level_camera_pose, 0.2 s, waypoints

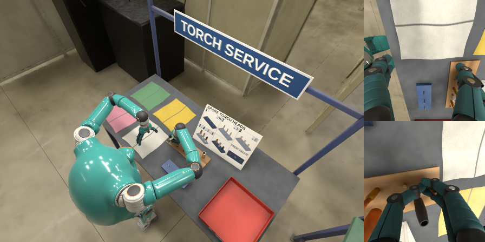R -61 1263 721, -22 96 17, -67 -27 69, 0, tips 0 -5 144, 12 2 145, -12 1 145. L -238 1178 701, 0 100 -2, 77 1 64, 126, tips 0 75 145, 12 -74 147, -12 -74 147. Base. Camera 2166, 0 82 58, 100 0 0
R485816430478596517433473569000t500500500i500500500m500500500 L441794425500600498577501564126t500500500i500500500m500500500 B500500500

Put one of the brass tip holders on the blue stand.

R485815430478596516433473569001t500510495i500493497m500493497
